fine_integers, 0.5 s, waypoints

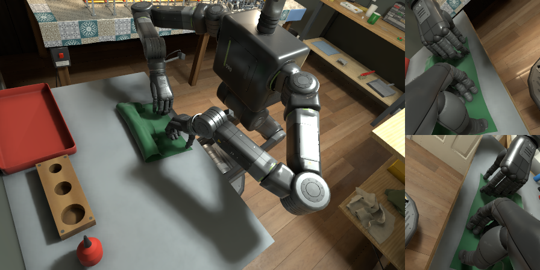R 334 -79 16, 0 0 -100, 10 99 0, 36, tips 15 14 125, 21 65 126, 4 64 126, -13 60 121, -28 61 109. L 344 75 15, 1 -1 -100, -7 100 -2, 41, tips 15 -7 124, 21 -67 125, 4 -59 126, -13 -59 122, -28 -64 109. Base. Camera 729 494 672, -52 -44 -73, -80 55 24
33449,-7937,1570,1583,31347,43,3573,1466,1369,12465,2127,6531,12615,363,6353,12604,-1259,6020,12141,-2769,6075,10930,34374,7510,1514,-1160,31344,-235,4095,1451,-743,12433,2055,-6748,12549,408,-5927,12568,-1267,-5850,12165,-2758,-6375,10947,0,0,0

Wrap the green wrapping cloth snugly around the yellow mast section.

33506,-7901,1205,1607,31379,-128,0,1659,3969,11980,2039,4963,12231,465,5475,12343,-1258,5396,12142,-2779,5606,10931,34380,7011,1249,-1145,31355,-235,2343,1536,-2254,12384,2057,-6146,12495,403,-5278,12448,-1274,-5485,12176,-2765,-5572,10950,0,-7,0
